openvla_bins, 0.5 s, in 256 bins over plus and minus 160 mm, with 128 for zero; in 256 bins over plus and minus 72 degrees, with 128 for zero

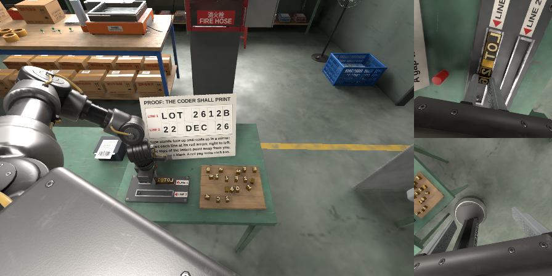R 463 133 343, 0 64 77, 88 36 -30, 110. L -229 176 783, 0 65 76, -2 76 -65, 19. Base. Head 28 50. Camera 743, 0 -64 -77

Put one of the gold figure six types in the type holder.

128 128 128 128 128 128 255 130 129 129 128 128 128 23 128 128 128 128 128
